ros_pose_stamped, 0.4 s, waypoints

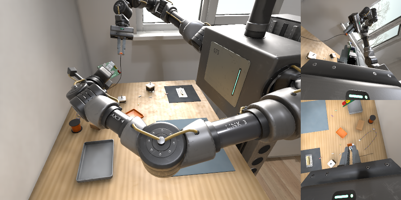R 462 -358 1065, 19 56 -81, 98 -13 14, 9. L 528 -176 1074, -45 -89 6, -60 35 72, 17. Base. Camera 531 492 1367, -20 -79 -57, -97 25 0
right_pose: {position: {x: 0.4615, y: -0.3577, z: 1.0653}, orientation: {x: -0.700, y: -0.644, z: -0.272, w: 0.150}}
right_gripper: {position: 0.0095}
left_pose: {position: {x: 0.5279, y: -0.1758, z: 1.0743}, orientation: {x: 0.560, y: -0.397, z: 0.108, w: 0.719}}
left_gripper: {position: 0.0171}
base: {forward: 0.0000, left: 0.0000, turn_left: 0.000}

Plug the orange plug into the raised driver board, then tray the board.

right_pose: {position: {x: 0.4570, y: -0.3253, z: 1.1127}, orientation: {x: -0.762, y: -0.509, z: -0.308, w: 0.255}}
right_gripper: {position: 0.0003}
left_pose: {position: {x: 0.5305, y: -0.1703, z: 1.1011}, orientation: {x: 0.455, y: -0.468, z: 0.222, w: 0.724}}
left_gripper: {position: 0.0002}
base: {forward: 0.0008, left: 0.0000, turn_left: 0.000}
